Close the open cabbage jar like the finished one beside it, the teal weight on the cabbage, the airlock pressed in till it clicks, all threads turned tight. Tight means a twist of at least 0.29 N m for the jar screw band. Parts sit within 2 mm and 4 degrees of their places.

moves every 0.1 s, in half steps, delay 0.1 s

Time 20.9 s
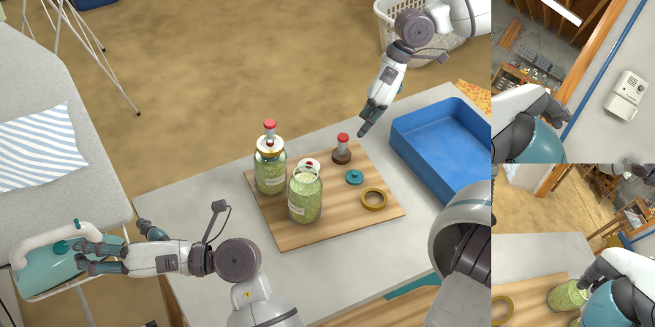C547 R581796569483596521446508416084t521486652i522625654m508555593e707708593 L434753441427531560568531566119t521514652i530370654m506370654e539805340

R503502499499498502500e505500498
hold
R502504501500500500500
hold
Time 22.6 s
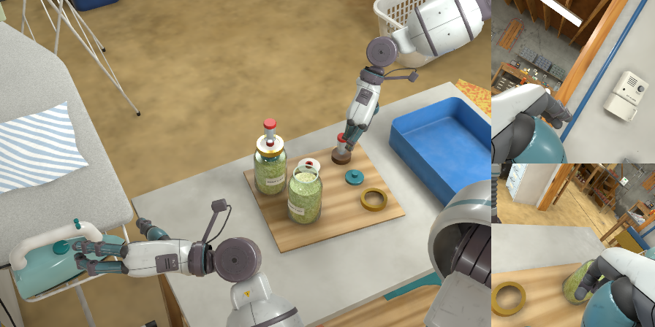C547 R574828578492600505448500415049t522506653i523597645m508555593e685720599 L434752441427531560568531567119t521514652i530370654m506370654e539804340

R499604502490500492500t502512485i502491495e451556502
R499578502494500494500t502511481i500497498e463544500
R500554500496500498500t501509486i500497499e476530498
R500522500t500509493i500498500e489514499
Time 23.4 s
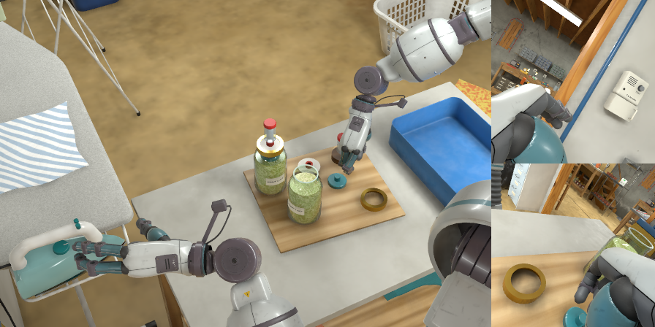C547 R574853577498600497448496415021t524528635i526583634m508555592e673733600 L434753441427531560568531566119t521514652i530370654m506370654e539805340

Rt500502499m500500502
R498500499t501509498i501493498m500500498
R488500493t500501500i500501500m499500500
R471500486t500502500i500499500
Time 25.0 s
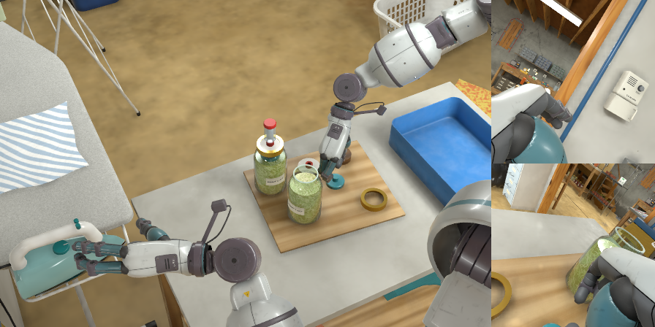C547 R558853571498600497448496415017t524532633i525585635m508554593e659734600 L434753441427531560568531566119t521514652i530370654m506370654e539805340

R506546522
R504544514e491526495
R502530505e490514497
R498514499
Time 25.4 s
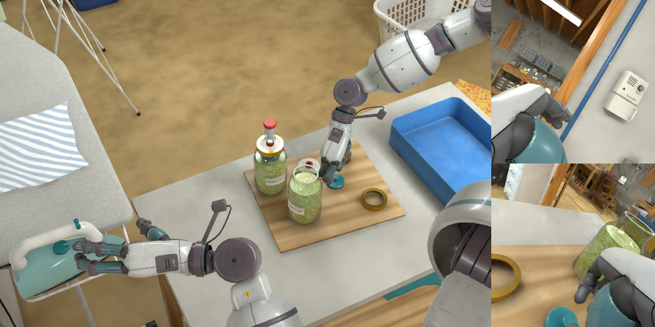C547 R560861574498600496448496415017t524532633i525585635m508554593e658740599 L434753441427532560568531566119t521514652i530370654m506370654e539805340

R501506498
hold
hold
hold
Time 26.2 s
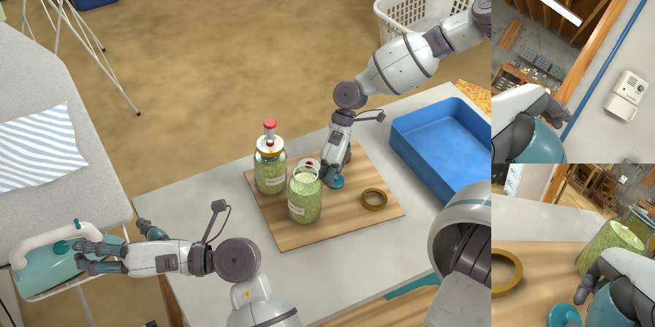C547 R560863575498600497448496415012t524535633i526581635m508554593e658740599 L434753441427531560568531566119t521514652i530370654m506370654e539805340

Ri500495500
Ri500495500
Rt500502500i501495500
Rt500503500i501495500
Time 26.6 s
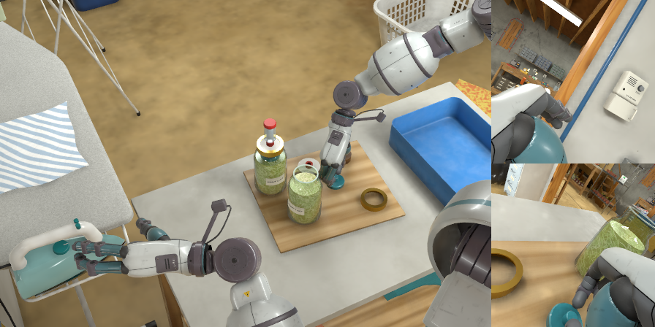C547 R560863575498600497448496415007t524537633i526576636m508554593e658740599 L434753441427531560568531566119t521514652i530370654m506370654e539805340

Rt500504500i501495500
Rt499504500i500495500
Rt500504500i500495500
Rt500501499i500498499m500500499
Rt501503497i501497497m500500497
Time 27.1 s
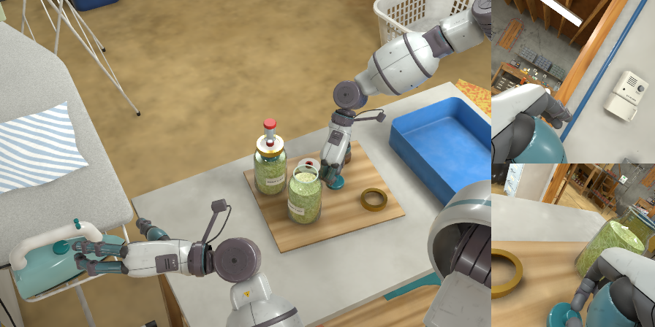C547 R560863574498600497448496415002t524540634i527571637m508554593e658740599 L434753441427531560568531566119t521514652i530370654m506370654e539805340

Rt501505497i501495496m500499496
Rm500500496
Rt500507498i501494497m500500496
Rm500500496
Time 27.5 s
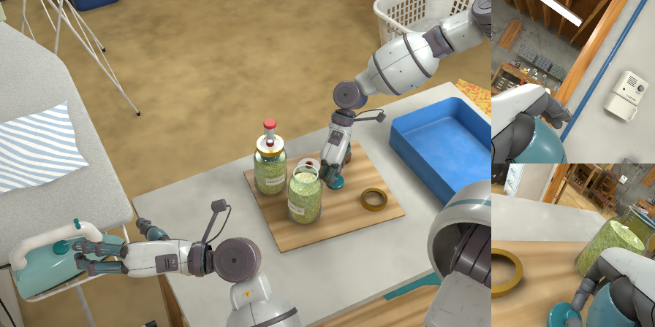C547 R560863575498600497448496415003t524540633i527571636m508554589e658740599 L434753441427531560568531566119t521514652i530370654m506370654e539805340

Rm500500496
Ri501493497m500500496
hold
R500492500t501506497m500500496
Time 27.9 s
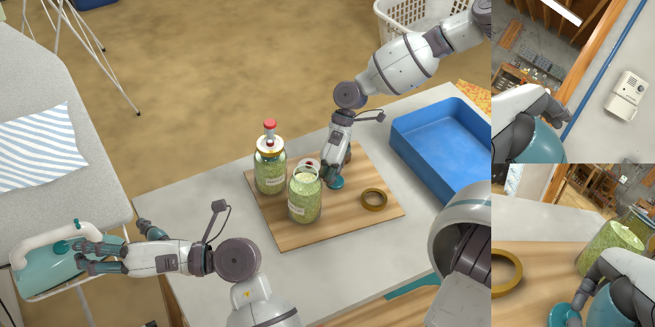C547 R560863575498600497448496415002t524540634i527571636m508554584e658740599 L434753441427531560568531566119t521514652i530370654m506370654e539805340

R500480500
R500460500m500500497
R500440500m500501498e517462507
R499414502e523446508
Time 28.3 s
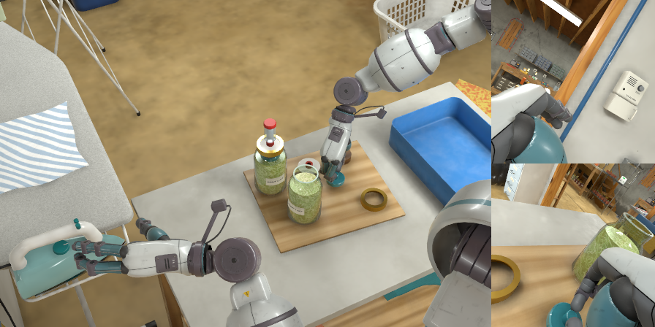C547 R560858574498600497448496415002t524540634i527571636m508554580e659738599 L434753441427531560568531566119t521514652i530370654m506370654e539805340

R498396499e526438507
R497386496e527436506
R493388492e523440504
R483392481e512444502
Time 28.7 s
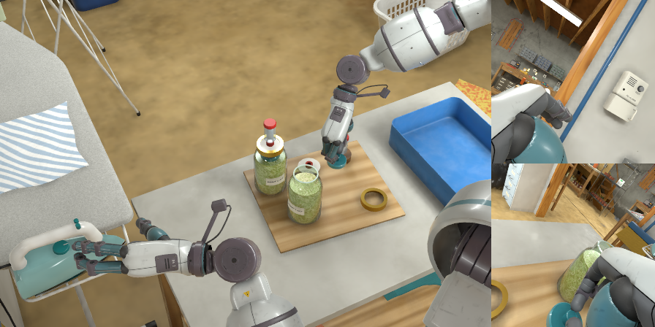C547 R559837574498600497448496415003t524540634i527571636m508555579e664727600 L434753441427531560568531566119t521514652i530370654m506370654e539805340

R473398471e499448502
R457414453e476454498
R444436437e454464497
R430462425e432476495
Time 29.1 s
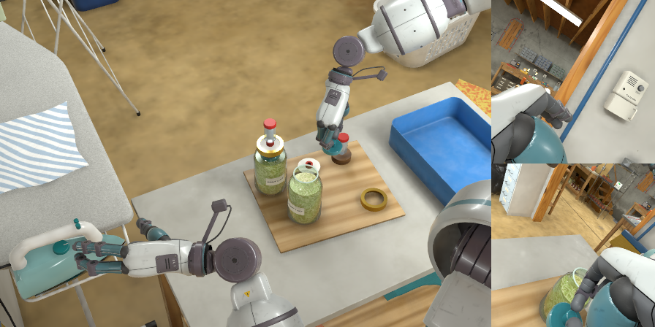C547 R553819567498600497448496415003t524540634i527571636m508555579e664716601 L434753441427531560568531567119t521514652i530370654m506370654e539805340

R426490418e419488494
R427502421e416494490
R434504429e422496489
R453508449e442502489
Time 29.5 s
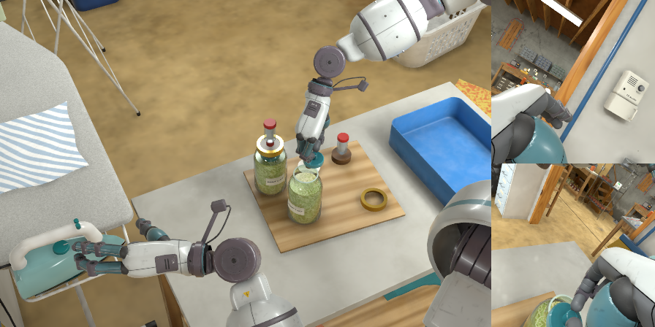C547 R539816552499600497448497415003t524540634i527571636m508555579e649713599 L434753441427532560568531567119t521514652i530370654m506370654e539805340

R474514468e464506494
R489508487
hold
hold
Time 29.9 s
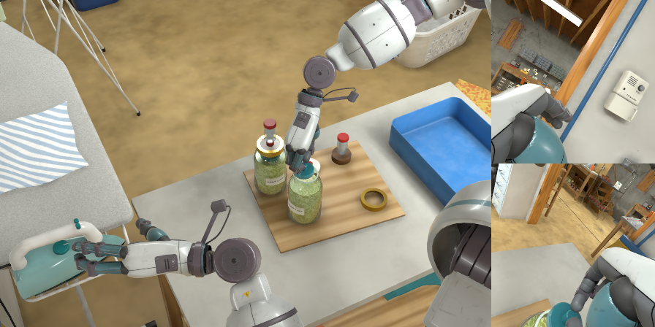C547 R533818546499600497448497415003t524540634i527571636m508555579e640713598 L434753441427532560568531566119t521514652i530370654m506370654e539805340

hold
R501502498
hold
R502502501
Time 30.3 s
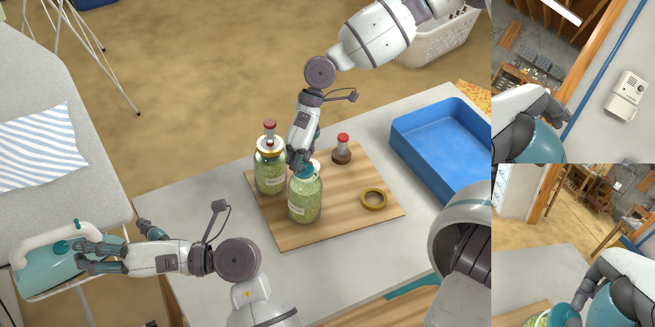C547 R533818546498600497448496415003t524540634i527571636m508555579e640713598 L434753441427531560568531566119t521514652i530370654m506370654e539805340

R508506507
R513514509
R510520508
R505526503
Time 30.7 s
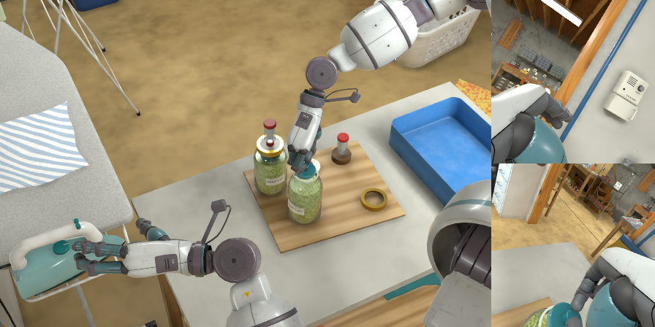C547 R535820547498600497448496415003t524540634i527571636m508555579e641714598 L434753441427531560568531566119t521514652i530370654m506370654e539805340

R500526500
R500528500e492512498
R497526501e492510498
R499522502e494510499
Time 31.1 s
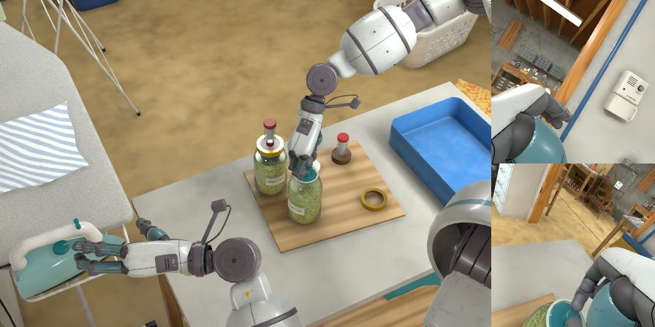C547 R535825547498600497448496415003t524540634i527571636m508555579e641717598 L434753441427531560568531566119t521514652i530370654m506370654e539805340

R501514498
hold
hold
hold
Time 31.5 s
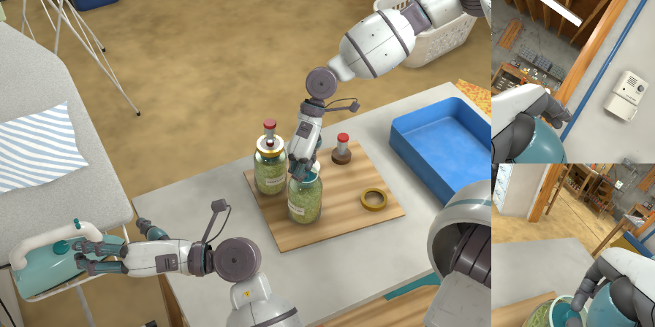C547 R535827547498600497448496415003t524540634i527571636m508555579e640719598 L434753441427531560568531566119t521514652i530370654m506370654e539805340

hold
Rt500503499i500497498
Rt499500500i500499500
R500500500t500499500i500501500
hold
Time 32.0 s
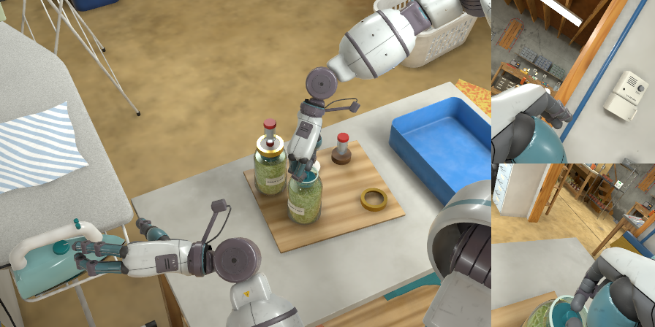C547 R535828547498600497448496415003t524540634i527571636m508555579e640719598 L434753441427531560568531566119t521514652i530370654m506370654e539805340

Rt500498500i499504500m500499503
Rt500497499i499506499m500499507
Rt500499499m500500507
Rt501501499m500500508
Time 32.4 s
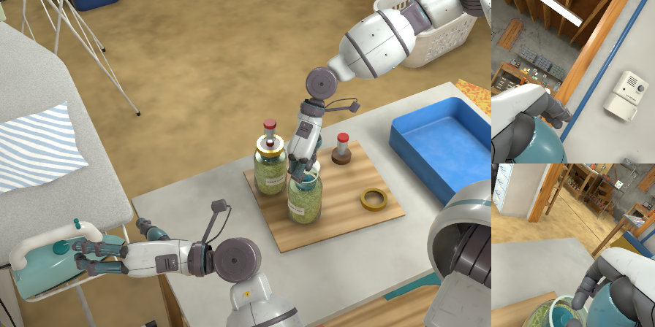C547 R535828547498600497448496415007t524537633i526575636m508554584e640719598 L434753441427531560568531566119t521514652i530370654m506370654e539805340

R500494500t500502500i500501500m500500507
R500482500m500500503
R500472500m500500503
R500468500t500501500m500500502
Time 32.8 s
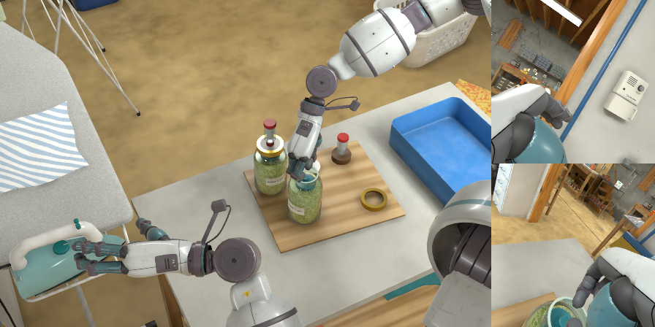C547 R535826547498600497448496415006t524539633i526577635m508554591e640718598 L434753441427531560568531566119t521514652i530370654m506370654e539805340

R499474502
R499486502
hold
hold
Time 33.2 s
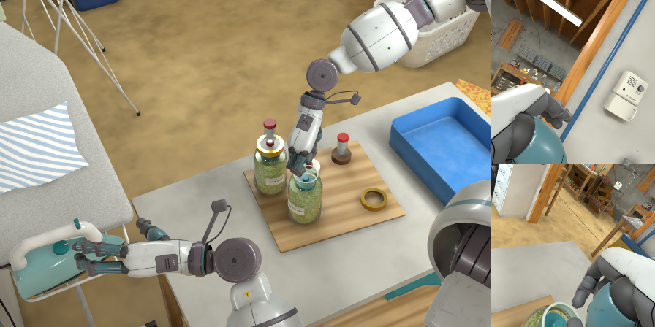C547 R535821547498600497448496415006t524540633i526577635m508554593e642716598 L434753441427531560568531566119t521514652i530370654m506370654e539805340

hold
R503498504500496500500t500498500i500502500e498496499
R506494510500488500500t500494500i499505500e500498500
R512490520503476499500t500491500i499508500
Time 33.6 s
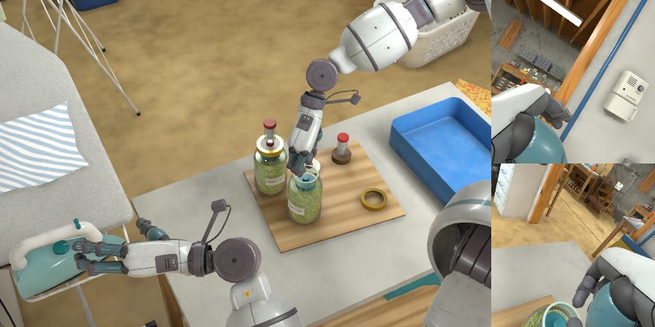C547 R535821547498600497449496414007t524539633i526578635m508554593e642716598 L434753441427531560568531566119t521514652i530370654m506370654e539805340

R518490530504466497500t500489502i498510500
R519490536504460497500t500488502i498511500
R517494535504462497500t498489506i498511505e489504496
R513496526504470497500t496489511i497510510e486498497
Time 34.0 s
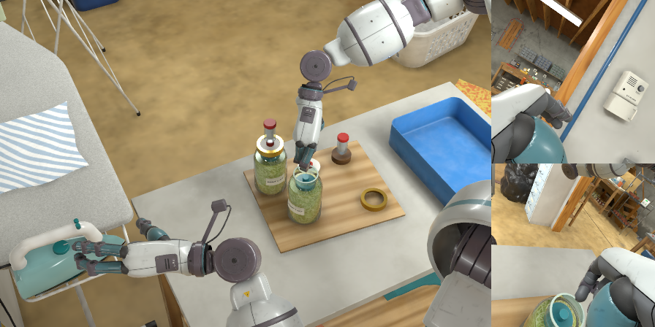C547 R539819553499600498471498404026t524526635i525590636m508554593e642717598 L434753441427531560568531566119t521514652i530370654m506370654e539805340

R509496516503480499500t497489515i497511516e488496498
R505502507501490498500t499491513i498510514
Rt502494508
Ri500503503
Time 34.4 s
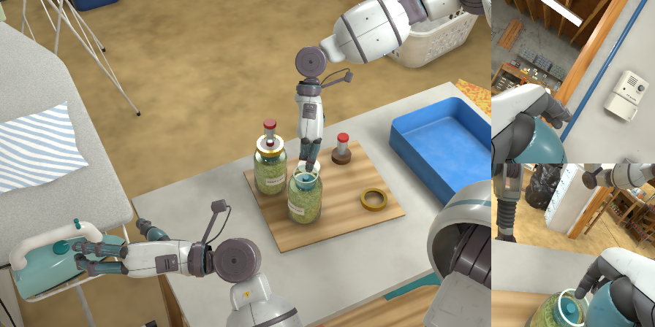C547 R540819556500600500483500402047t521513651i521605653m508554593e640717598 L434753441427531560568531566119t521514652i530370654m506370654e539805340

Rt502499501
R500500500t501498501
Rt499498500
hold
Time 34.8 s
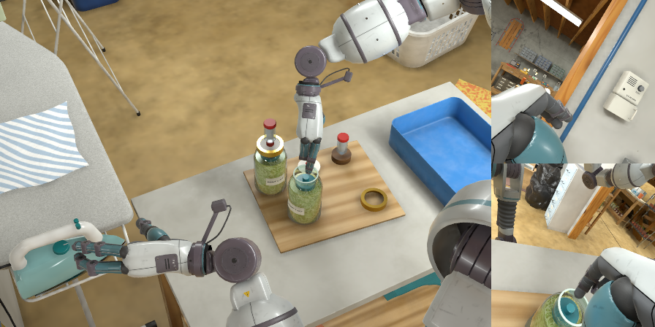C547 R540819556500600500482500402050t523510653i521607655m508554593e640717598 L434753441427531560568531566119t521514652i530370654m506370654e539805340

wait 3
R500512500
R501524498
R502532496
R502530496
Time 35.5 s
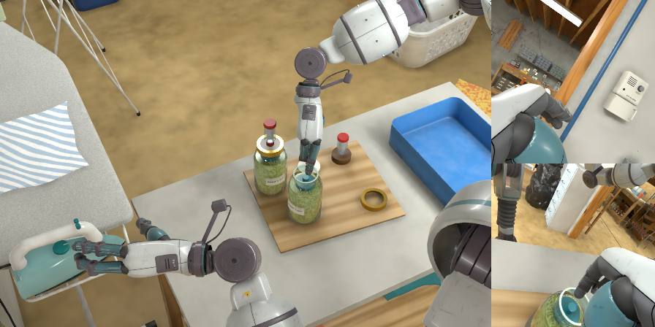C547 R540820556500600500482500402051t522510653i521607655m508554593e639719598 L434753441427531560568531566119t521514652i530370654m506370654e539805340

R503522495
R503516495
R502510496
R502508501
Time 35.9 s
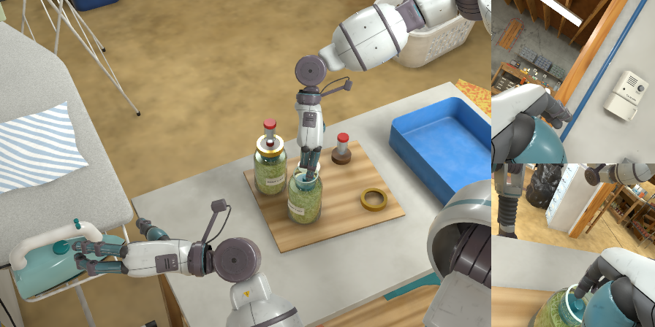C547 R541826555500600500482500402051t522510653i521607655m508554593e639721598 L434753441427531560568531566119t521514652i530370654m506370654e539805340

R499504502
hold
hold
hold
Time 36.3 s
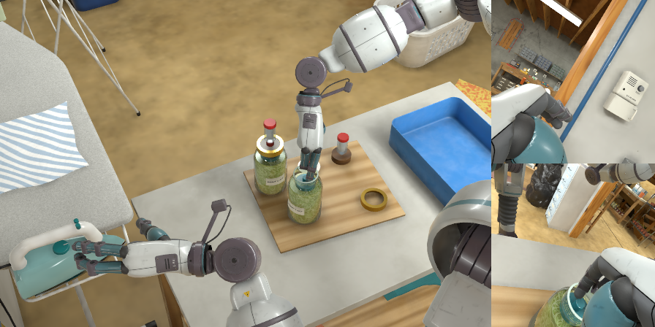C547 R541827555500600500482500402051t522510653i521607655m508554593e639722597 L434753441427531560568531566119t521514652i530370654m506370654e539805340

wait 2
R499500502
Re496492498
hold
R500500500
hold
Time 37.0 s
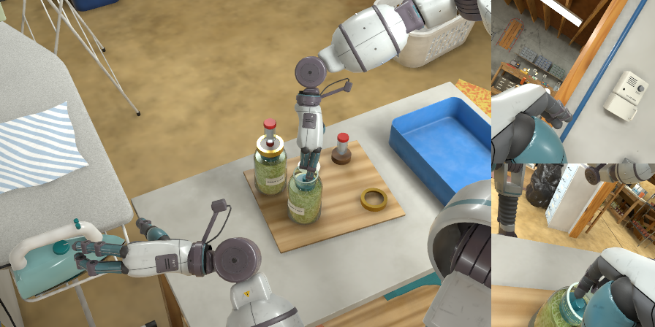C547 R541826556500600500482500402051t522510653i521607655m508554593e638721597 L434753441427531560568531567119t521514652i530370654m506370654e539804340

hold
hold
Ri500499500
hold
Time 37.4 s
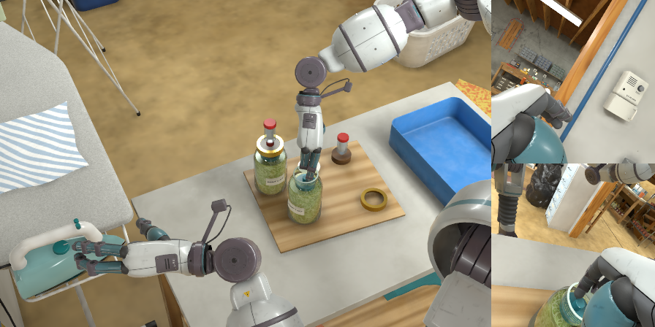C547 R541827556500600500482500402050t522510653i521606655m508554593e638721597 L434753441427531560568531566119t521514652i530370654m506370654e539805340

hold
hold
hold
R499500502
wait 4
R500494500
R501486498
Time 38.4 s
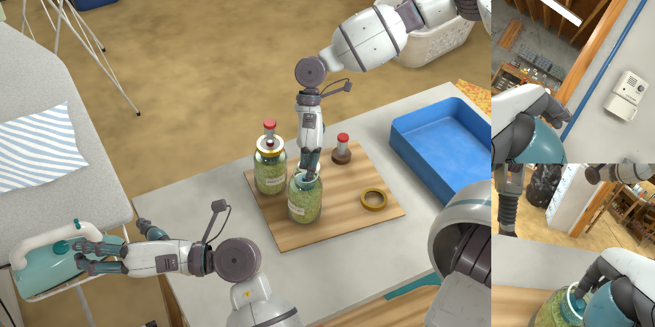C547 R541827556500600500482500402050t522510653i521606655m508554593e638721597 L434753441427531560568531566119t521514652i530370654m506370654e539805340

R500472500
R500464500
R499464502
R500472500
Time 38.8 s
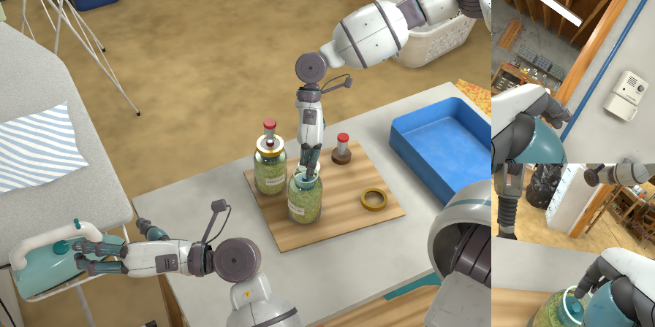C547 R541822556500600500482500402050t522510653i521606655m508554593e639719598 L434753441427531560568531566119t521514652i530370654m506370654e539805340

R500486500
hold
hold
R499492506t500502500i500499500e498490499
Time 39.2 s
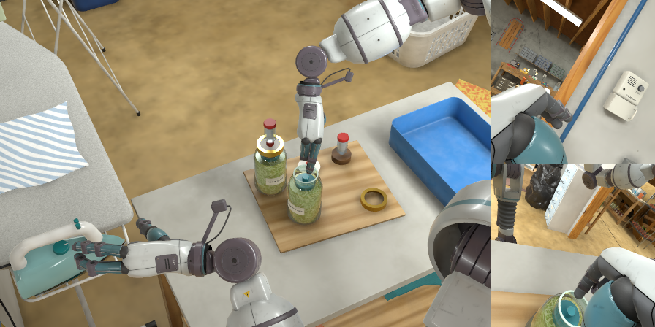C547 R541819556500600500482500402050t522510653i521606655m508554593e640718598 L434753441427531560568531566119t521514652i530370654m506370654e539805340

R498486520500502500500t500504497i500495495e504486500
R497482546500506500500t501508490i501492489e512492502
R499490572500512500500t502511483i502491485e518502505
R497494597497514501500t502509483i503491485e518508505
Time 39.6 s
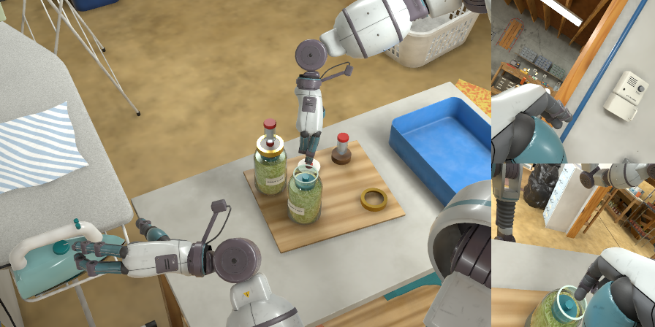C547 R541816562500600500480500402039t522517648i522598647m508554593e641716598 L434753441427531560568531566119t521514652i530370654m506370654e539804340

R495502605497514501500t501508489i502491491e514512503
R494526597497514501500t500508495i501496495e504526500
R495554584500516500500t500504499i500497499e496538498
R498580561500518500500i500497500e492548498
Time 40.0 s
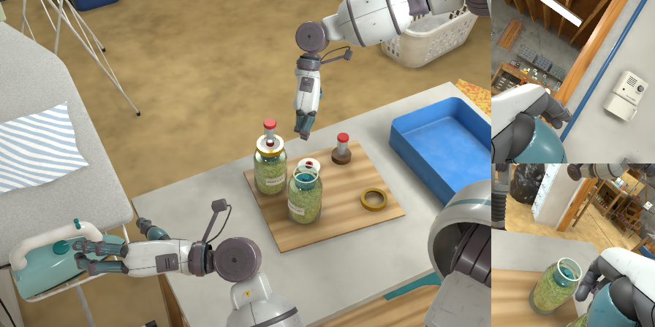C547 R540819581499600497470497405024t524527633i525589635m508554593e644719599 L434753441427531560568531566119t521514652i530370654m506370654e539805340

R498594540500518500500e493552496
R499606522499516502500t500501500e491558495
R499606511501516503500t500501499i500499499e490560492
R500600504501514503500t501504499i501497499m500500497e491556491
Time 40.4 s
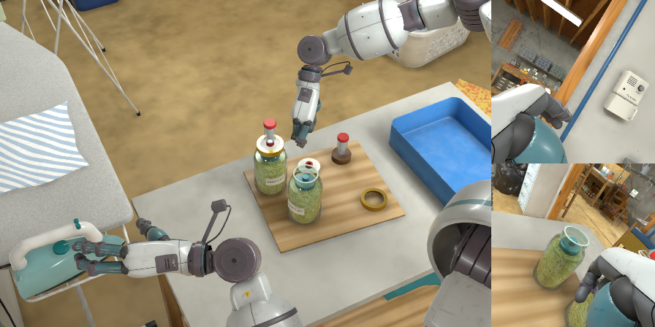C547 R539838589499600496459496409022t524528634i525586635m508554593e642730598 L434753441427532560568531566119t521514652i530370654m506370654e539805340

R500590500502512501500t500501500i500501500m500500501e492552489
R501570498502508501500i500501500m500500501e493540492
R499546497502506501500e496526495
R498518499e499508497
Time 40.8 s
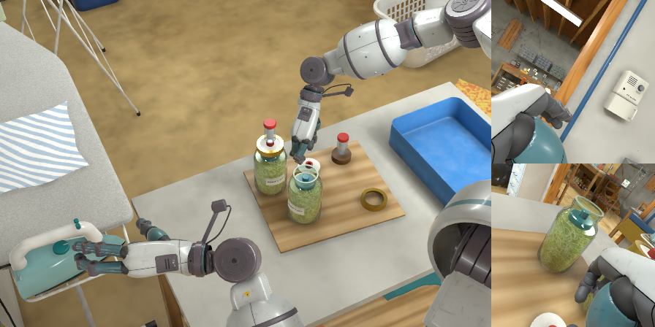C547 R540853589499600496453496412020t524530633i525586635m508554593e640741596 L434753441427532560568531566119t521514652i530370654m506370654e539805340

hold
hold
hold
hold
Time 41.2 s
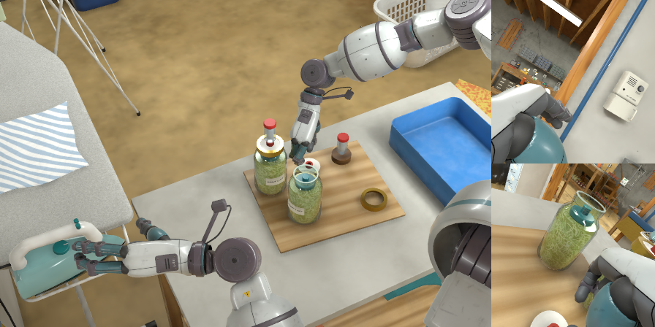C547 R539855589498600497452497413020t524530633i525587635m508554593e639742595 L434753441427531560568531566119t521514652i530370654m506370654e539804340

R505510503
R511520506
R514538508
R510544508
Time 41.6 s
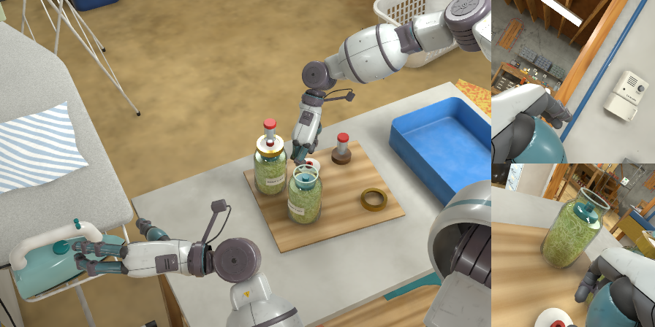C547 R540857590498600497452497413020t524530633i525587635m508554593e640743595 L434753441427531560568531566119t521514652i530370654m506370654e539804340

R505542503e490524492
R502528501e491516495
R498512499e495506497
Re498504499
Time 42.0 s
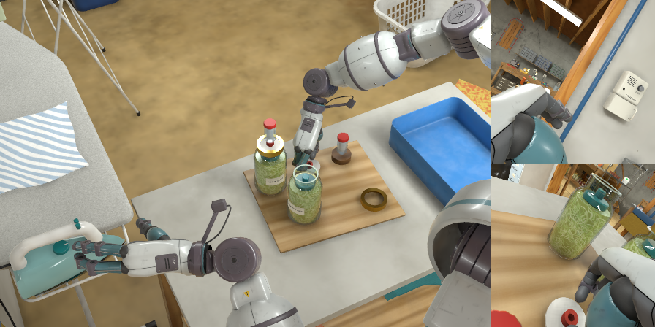C547 R542865591498600497452497413020t524530633i525587635m508554593e639748594 L434753441427531560568531566119t521514652i530370654m506370654e539805340

hold
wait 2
Rt500504500i500497501
Rt500505500i500496501
Ri500495500
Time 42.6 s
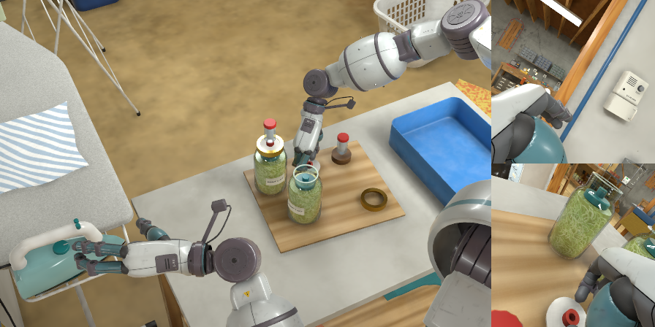C547 R542865590498600497452497413020t524530633i525586635m508554593e639748594 L434753441427531560568531566119t521514652i530370654m506370654e539805340

Ri501495500
Ri501494500
Rt500501500
Rt500502500i500495500
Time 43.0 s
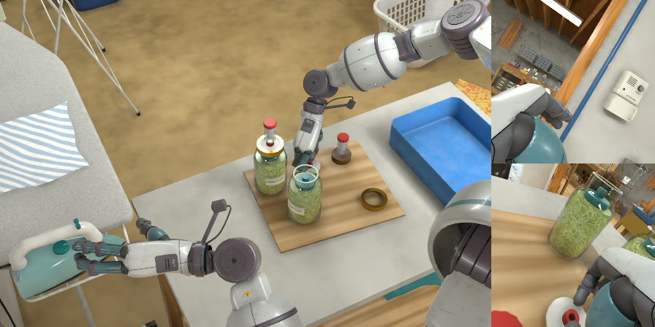C547 R542865590498600497452497413013t524535633i526581635m508554593e639748594 L434753441427531560568531566119t521514652i530370654m506370654e539805340

Rt500503500i500495500
Rt500504500i501495500
Ri501495500
Rt500504500i501495500
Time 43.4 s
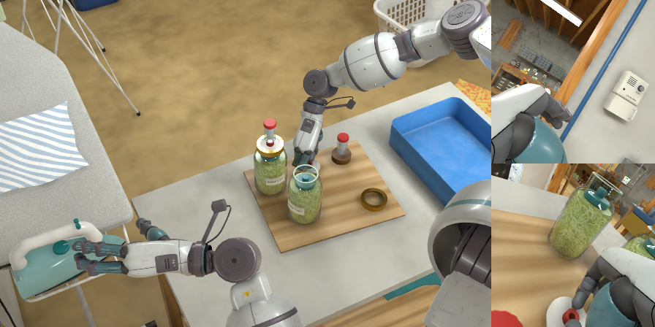C547 R542865590498600497452497413006t524538634i527574636m508554593e639748594 L434753441427531560568531566119t521514652i530370654m506370654e539805340

Rt500501499i500498499m500500499
Rt500503497i500497497m500500496
hold
Rt501506498i501495498m500500496
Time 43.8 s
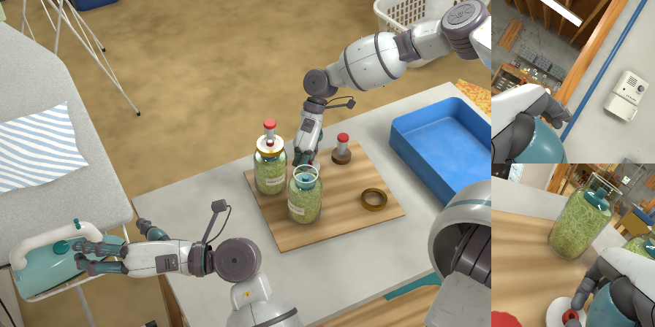C547 R542865590498600497452497413006t524537634i527573636m508554592e639748594 L434753441427531560568531566119t521514652i530370654m506370654e539805340

Rm500500496
hold
Ri501494498m500500496
hold
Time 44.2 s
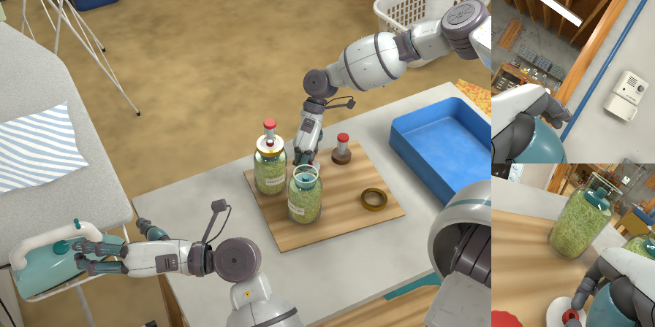C547 R542865590498600497452497413006t524538634i527573636m509554587e639748594 L434753441427531560568531566119t521514652i530370654m506370654e539805340

R500500500m500500496
R500494500
R500482500m500500496
R499458502
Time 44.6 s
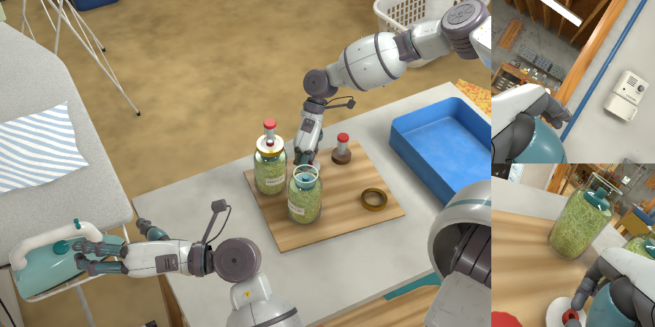C547 R542865590498600497452497413006t524537634i527572636m509555583e639748594 L434753441427531560568531566119t521514652i530370654m506370654e539805340

R500434500t501505498i501496498m500501498e517456514
R500408500t500504498i500497498m500501501e523440517
R500394496m500500503e527432517
R500386488498500499500m500500504e528430515
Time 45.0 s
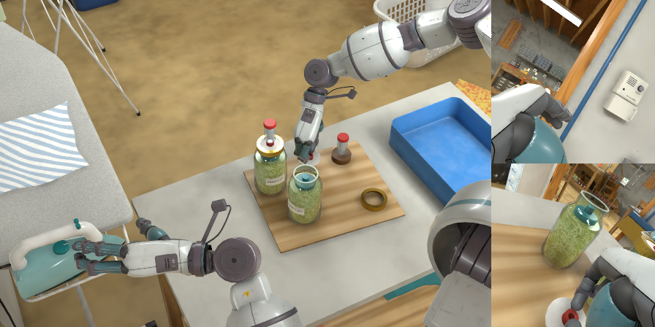C547 R542853590498600498451497413006t524538634i527572636m509555580e642740596 L434753441427531560568531566119t521514652i530370654m506370654e539805340

R498388478t501505498i501496498e527432513
R494392465i501495498m500500501e523436508
R492402448m500500499e519440506
R487424424m500500498e508450502
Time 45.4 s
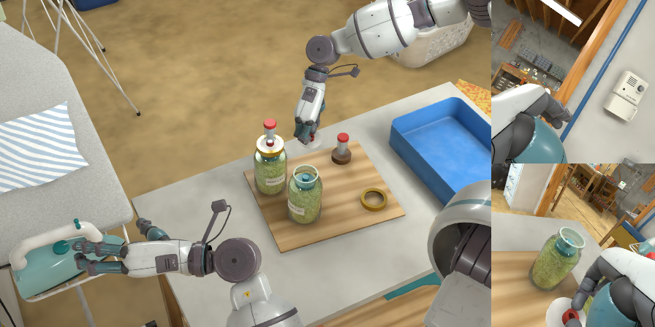C547 R541833588498600497451497413006t524538634i527573636m509555584e648726599 L434753441427531560568531566119t521514652i530370654m506370654e539805340

R486450405m500500498e497464501
R482474392m500500498e485474498
R482492387e475480495
R483506390t501504499i501496498m501500500e467488493
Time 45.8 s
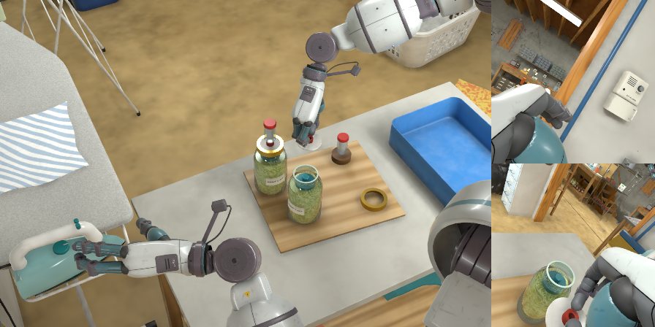C547 R539819572498600497451497413006t524538634i527573636m509555582e648717599 L434753441427531560568531567119t521514652i530370654m506370654e539805340

R482504401m500500501e467490493
R491512426t501505498e473498494
R496514454t500504498e481504497
R495506484m500500501e494502499
